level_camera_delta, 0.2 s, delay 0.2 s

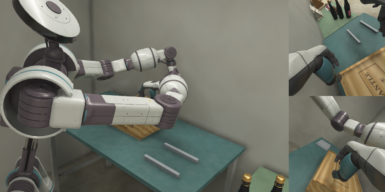R 35 667 1547, -22 95 21, -70 -31 64, 32, tips 21 32 153, 30 84 155, 5 84 154. L 199 667 1728, -23 95 20, -71 -30 64, 32, tips 21 -32 153, 30 -84 154, 6 -84 154. Base. Camera 930, 2 38 92, 100 -4 0

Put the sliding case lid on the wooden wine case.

done
